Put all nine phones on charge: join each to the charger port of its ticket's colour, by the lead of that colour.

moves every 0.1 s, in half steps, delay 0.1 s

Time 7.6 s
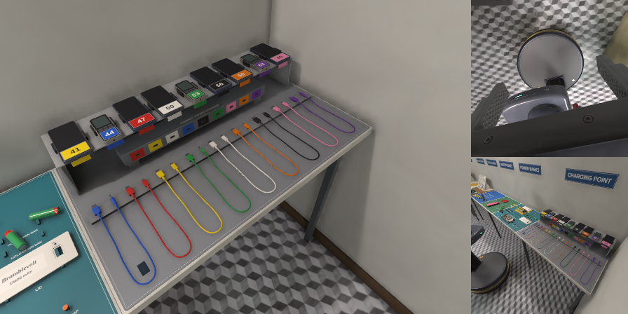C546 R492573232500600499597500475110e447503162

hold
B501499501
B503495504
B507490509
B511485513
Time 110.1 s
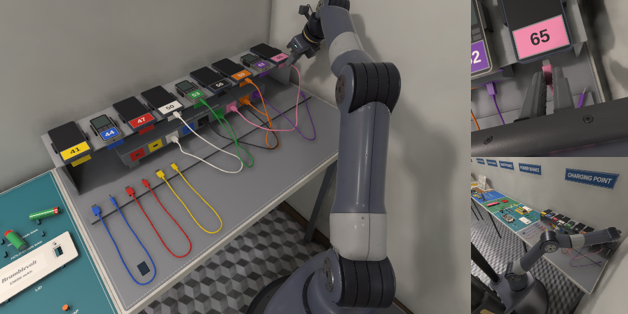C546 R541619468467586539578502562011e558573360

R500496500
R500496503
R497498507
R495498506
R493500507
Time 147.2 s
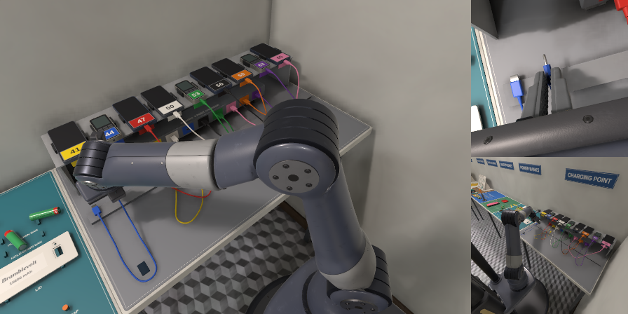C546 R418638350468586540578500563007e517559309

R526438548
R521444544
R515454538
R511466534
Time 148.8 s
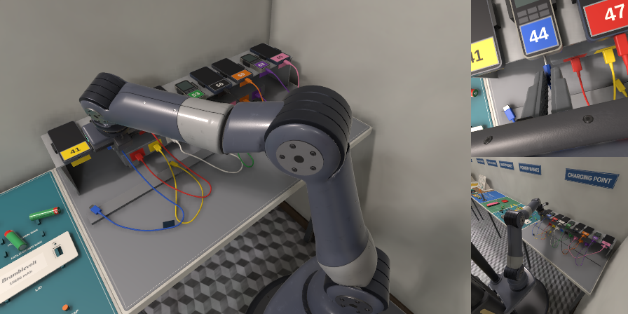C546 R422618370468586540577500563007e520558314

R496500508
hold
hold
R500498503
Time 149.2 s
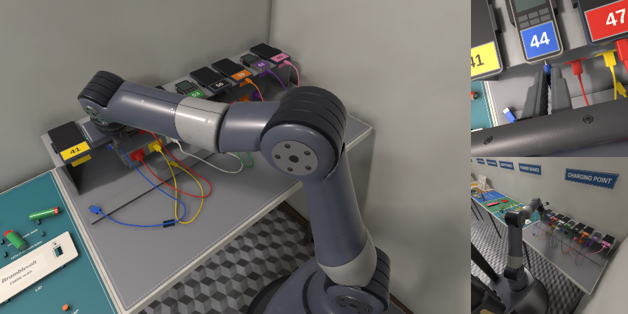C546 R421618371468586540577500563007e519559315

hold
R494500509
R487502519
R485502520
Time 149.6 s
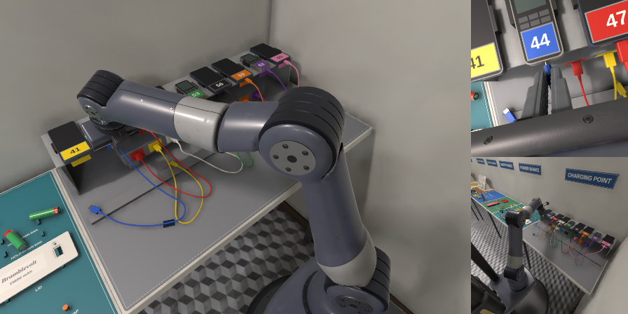C546 R421618371468586539577500563007e518559315

R489502515
R494502509
R502500499
R505498497
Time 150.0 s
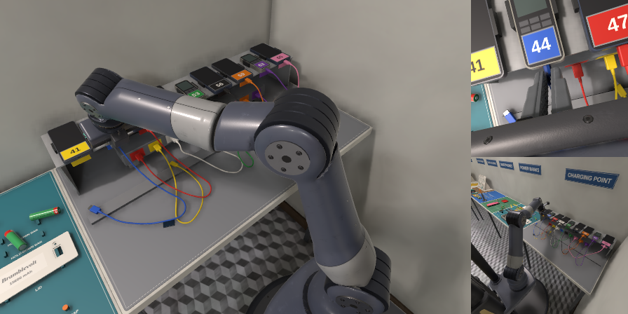C546 R420618372468586539577500563007e517560316

R507498495
hold
hold
R505498497500500500510
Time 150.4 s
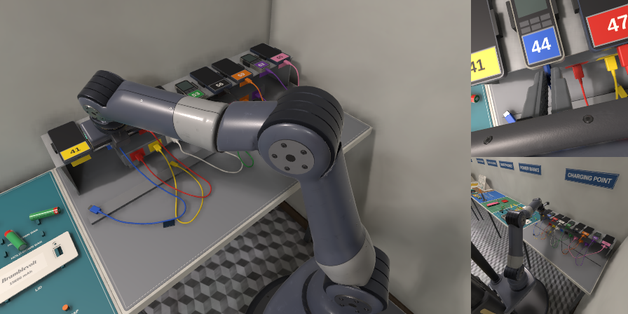C546 R420618372467585540577500563007e518559315

R505498497500500500508
hold
hold
R504490495
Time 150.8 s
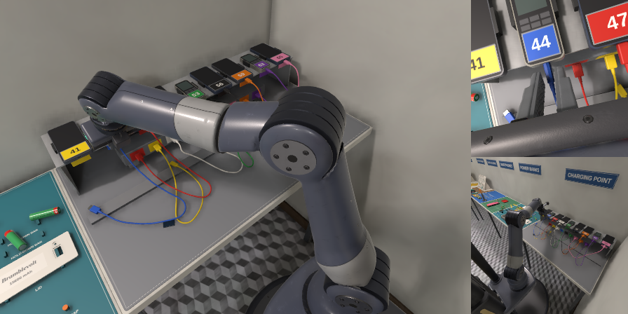C546 R421618371467585540577500563015e519559315

R505478487
R502476472500498500509
R493486456500492500500
R486506442500488500500
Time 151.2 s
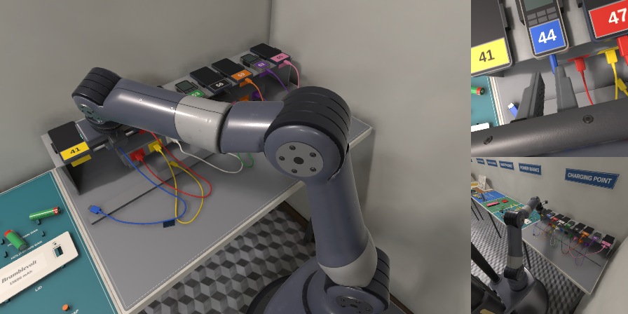C546 R421614367467585540576500565020e520558313

R480528433500486500500
R477546433500484500500
R475560434498484501500
R476562439498484501500
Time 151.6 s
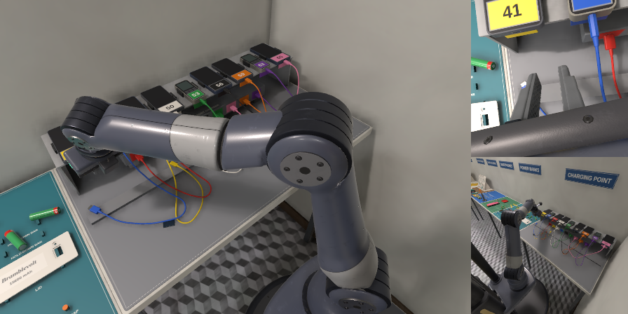C546 R417620354463585537570499572024e520558310

R479556446500484500500
R483546456500484500500
R486536463498484501500
R494522477498488501500
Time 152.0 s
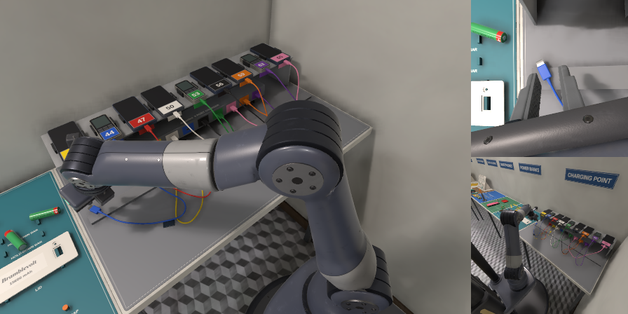C546 R411634341458586531559500580024e516559307

R499508491
R502500499
hold
R503498500
R500504503500496500500
R499516508500488500500
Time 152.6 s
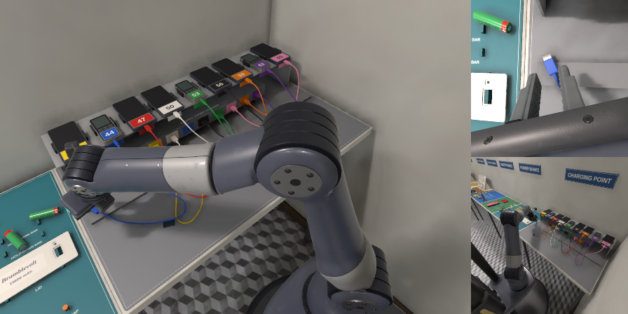C546 R411636339457586529556501583024e516559307

R495528511500482500500
R491532509500482500500
R491530504500486500500
R495524503500490500500
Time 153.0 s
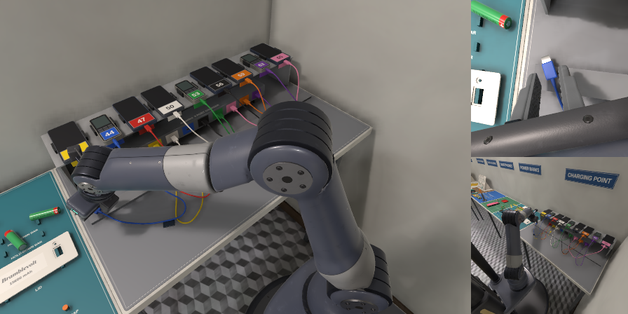C546 R409642341454586524547500588024e514561309

R498518504
R498510501
R500504500500500500500
hold
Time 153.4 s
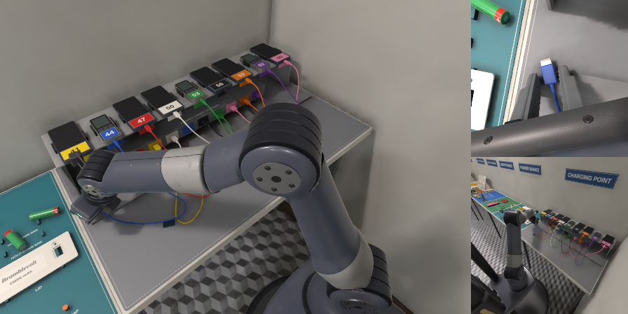C546 R408646341453586522543500590024e511562310

R503500500500500500476
hold
hold
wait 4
R501500502
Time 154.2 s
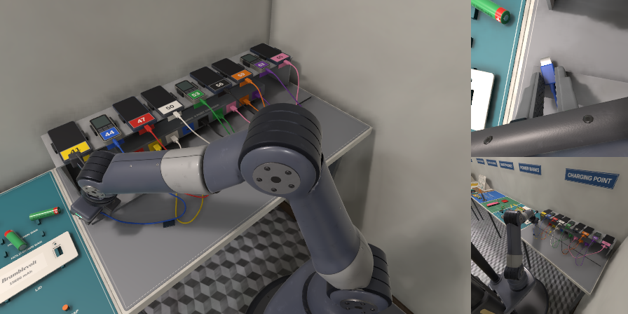C546 R408646341453586522543500590015e511562310

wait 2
R506480501
R516458501
R537442508
R559438514
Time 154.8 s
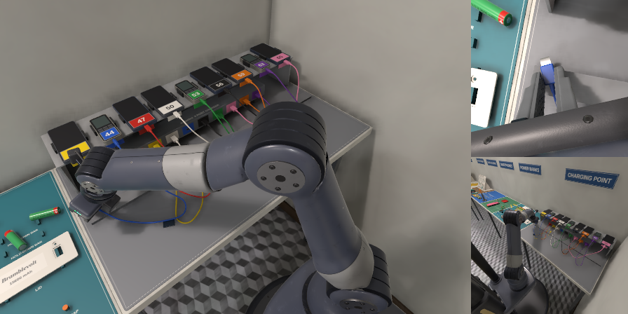C546 R409642341454586522543500590015e514561309

R573434520500506500500
R578434521500510500500
R579438525500512500500
R575448530500512497500
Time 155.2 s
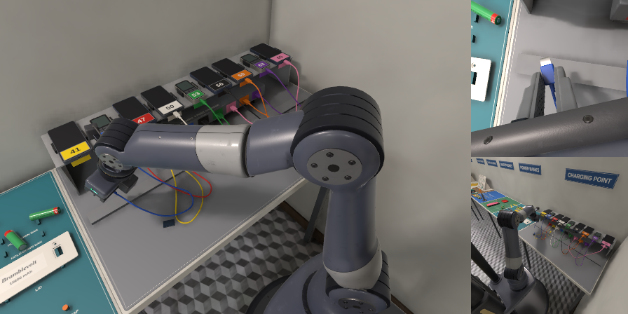C546 R423628345454586523546500589015e529554307

R573466544500512497500
R573482558500512500500
R578488569500512500500
R578492572502512499500
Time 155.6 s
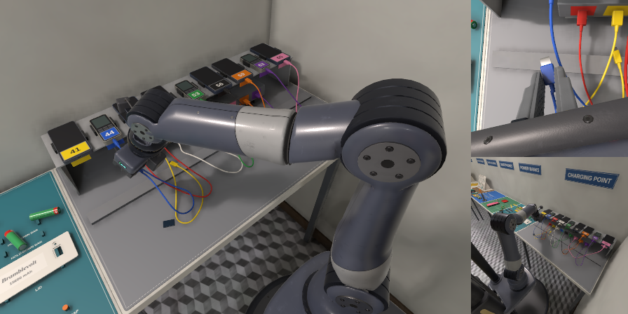C546 R437620353457586527553500585015e541551305

R576494573502512499500
R576494573500514500500
R576496573499514498500
R575494572502512499500
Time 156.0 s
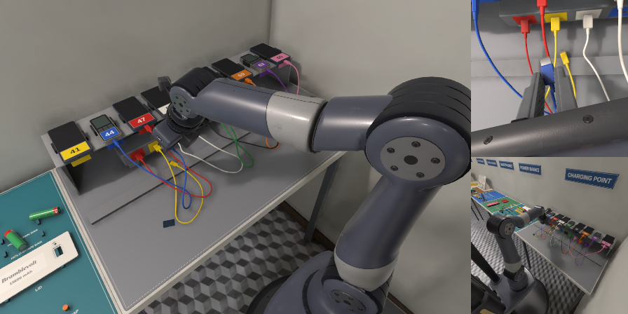C546 R456619371459586531561500579015e548550304

R565498564502512499500
R553502558502512499500
R531516551502512499500
R511532544500512500500
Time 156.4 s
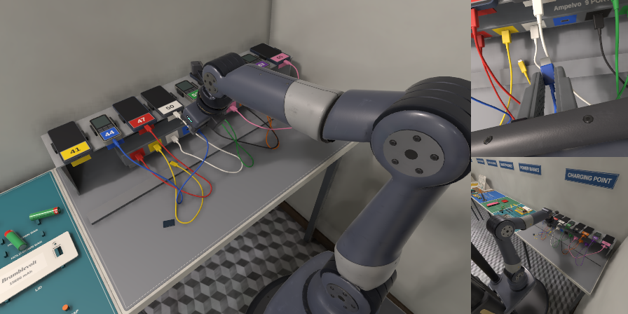C546 R470618386463586535568500573015e550550305

R490552541500512500500
R476564542500512500500
R469564539500512500500
R473554534502508499500
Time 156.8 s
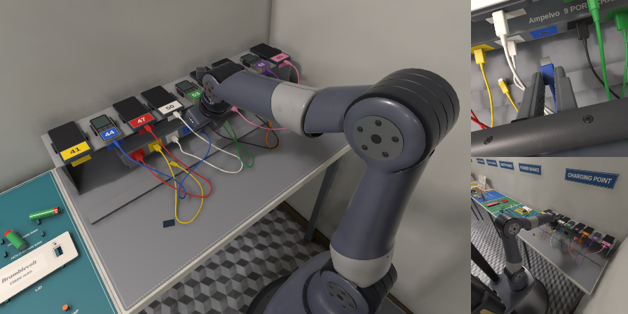C546 R470627394466586538574500567015e543552313

R478536528502504499500
R483520524
R492506513
hold
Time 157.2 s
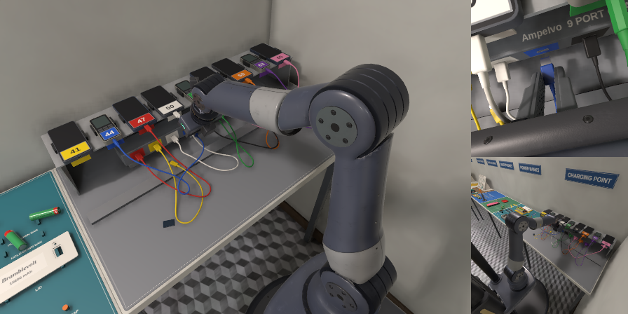C546 R464638402469586540578499563015e536555321

hold
hold
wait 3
R499498498
hold
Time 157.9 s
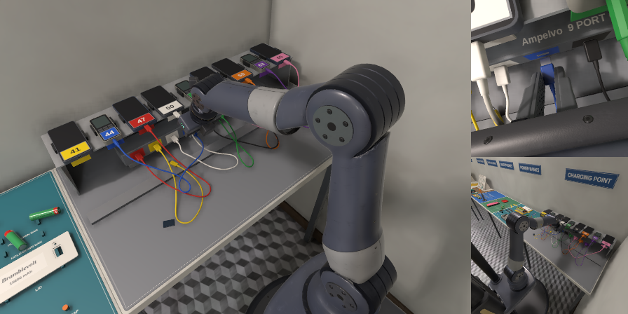C546 R463638402469586540577499563015e535555321

hold
hold
R501500502500500503500
R498498504
R497498507500500503500
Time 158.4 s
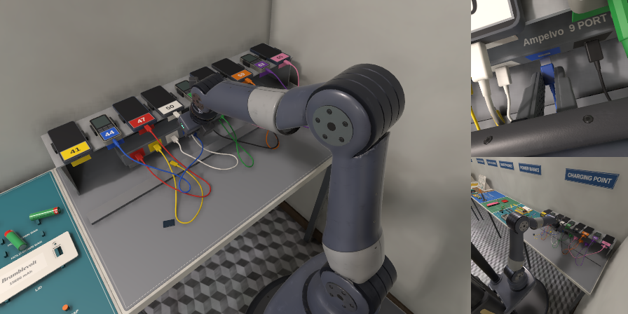C546 R463638402468586540578500563015e535555321

R496498508
R494500509
R493500510
R494500509
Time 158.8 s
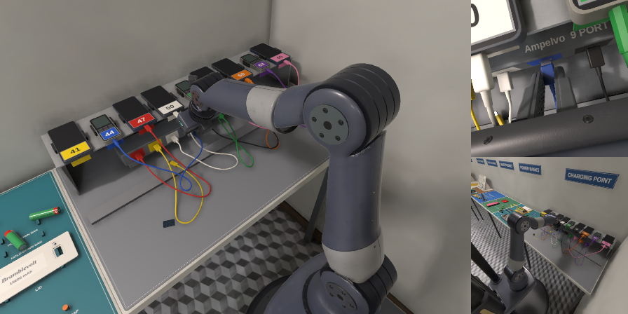C546 R462638404467586539578500563015e535555322

hold
hold
R492502513
R487504516
R490504514
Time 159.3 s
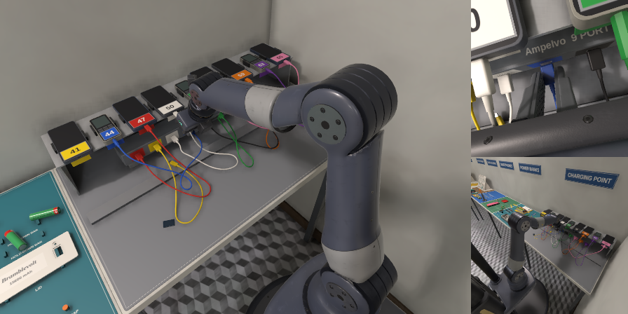C546 R461638404468586539577500563015e534556323

hold
R498502504
R503500498
R505500497
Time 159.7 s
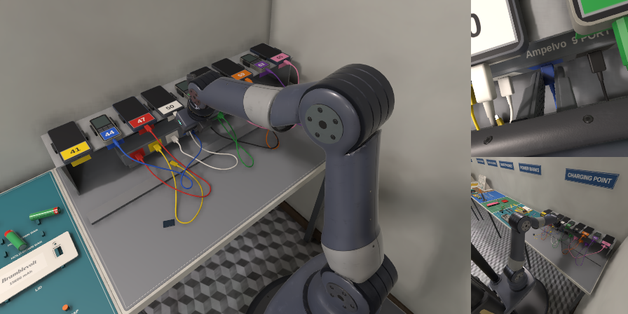C546 R461638405468586539578500563015e533556323

R505500497
hold
hold
R505500497499500498510
R505500497499500498508
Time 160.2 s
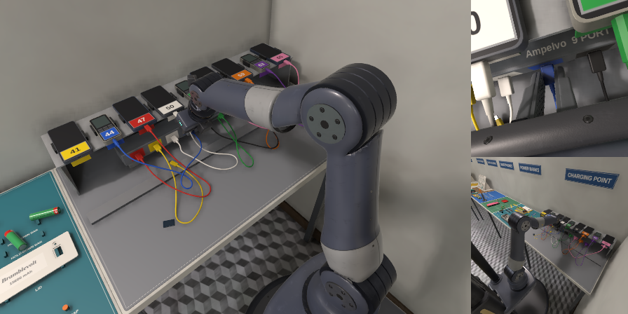C546 R461638405467585540578500563015e534556323

hold
hold
R505486494
R512468486
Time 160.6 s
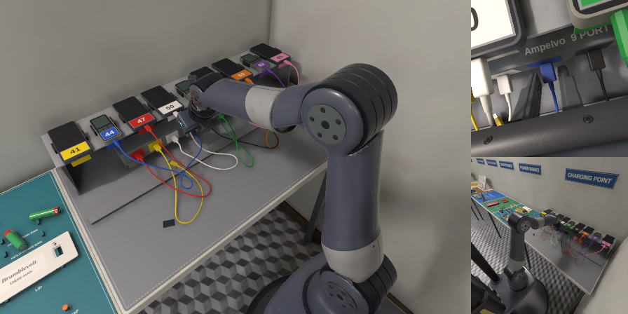C546 R461638404468586540578500563023e534556323

R524452471500498500497
R534444459500496500500
R537444449500494500500
R530456449500492500500
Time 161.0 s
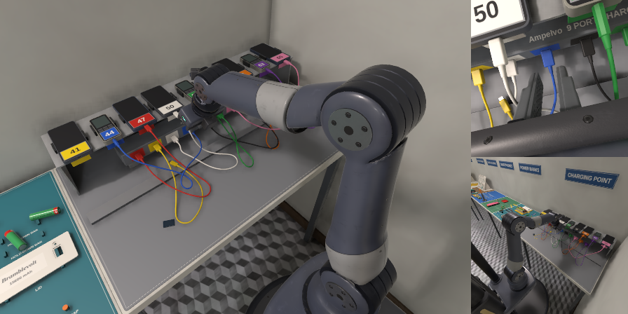C546 R466629398467586539577500564020e541553315

R514470451500490500500
R496484446498490501500
R478498442498490501500
R467508440500490500500
